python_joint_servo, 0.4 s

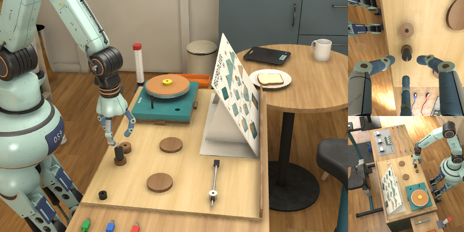R joints 22 17 122 4 36 5, 364 -151 120, 0 0 -100, 86 -51 0, 52, tips 0 -34 147, 29 17 147, -29 17 147. Torso joints 301. Base. Camera 760 -1206 869, -16 83 -53, 99 16 -5
arm.servo_j([0.389, 0.297, 2.128, 0.069, 0.625, 0.088])
arm.gripper.move(0.052)
arm.move_thumb(0.000, -0.034, 0.147)
arm.move_index(0.029, 0.017, 0.147)
arm.move_middle(-0.029, 0.017, 0.147)
torso.move(0.301)
base.move(0.000, 0.000, 0.000)

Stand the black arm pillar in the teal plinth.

arm.servo_j([0.381, 0.376, 2.145, 0.075, 0.527, 0.088])
arm.gripper.move(0.040)
arm.move_thumb(0.000, -0.028, 0.147)
arm.move_index(0.025, 0.014, 0.147)
arm.move_middle(-0.024, 0.014, 0.147)
